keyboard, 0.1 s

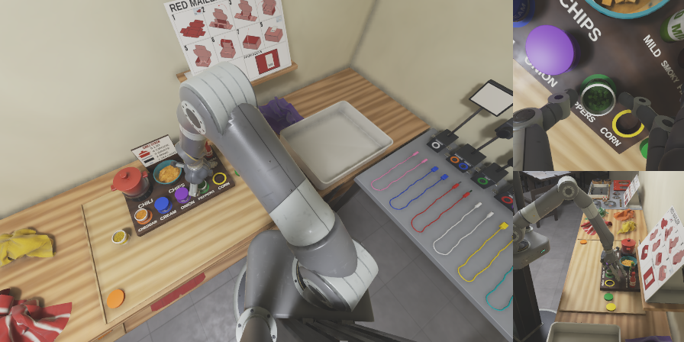R -252 850 432, -12 99 3, 23 0 97, 61, tips 0 -43 176, 30 119 162, 0 41 178, -30 118 163. Base. Camera 922, 0 86 51, 100 0 0

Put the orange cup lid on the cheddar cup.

> r9 s1 z5 thumb 0 -3 0 middle 0 3 0
